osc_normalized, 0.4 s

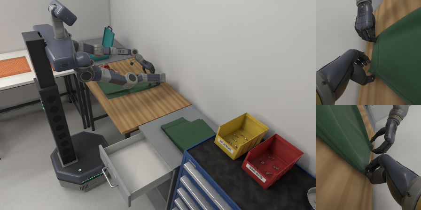R 735 -90 817, 45 14 -88, 6 98 19, 0, tips 15 49 120, 22 59 126, 5 49 122, -13 50 122, -28 52 109. L 728 61 833, 28 -1 -96, -46 88 -14, 42, tips 15 -18 124, 21 -75 125, 4 -75 125, -12 -75 122, -27 -77 110. Base. Camera -215 -1338 1857, 47 61 -63, 83 -56 8

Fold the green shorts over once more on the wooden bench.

[0.000, 0.000, 0.000, 0.000, 0.000, 0.000, 1.00, 0.000, 0.000, 0.000, 0.000, 0.000, 0.000, 0.000, 0.000, 0.000, 0.000, 0.000, 0.000, 0.000, 0.000, 0.000, -0.009, 0.014, -0.003, 0.000, 0.000, 0.000, 0.13, 0.000, 0.000, 0.000, 0.000, 0.000, 0.000, 0.000, 0.000, 0.000, 0.000, 0.000, 0.000, 0.000, 0.000, 0.000, 0.000, 0.000, 0.000]
